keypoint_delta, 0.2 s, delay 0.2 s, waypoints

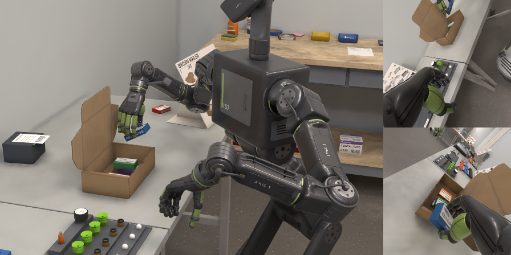R -187 732 1829, -1 100 -1, -28 -1 -96, 45, tips 14 15 124, 21 74 125, 4 75 125, -12 71 121, -27 90 109. L -11 727 1234, -15 98 -11, 66 2 -75, 52, tips 15 -13 124, 21 -81 125, 4 -80 125, -12 -81 121, -28 -83 109. Base. Camera 1704, 0 36 93, 100 -1 0

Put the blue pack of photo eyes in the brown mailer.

R474501417493501486502500513t500522496i500487497m500492498r500498499l500500500 L501500500502500497496499504t501499500i500500500m500500500r500500500l500501500 B500500500
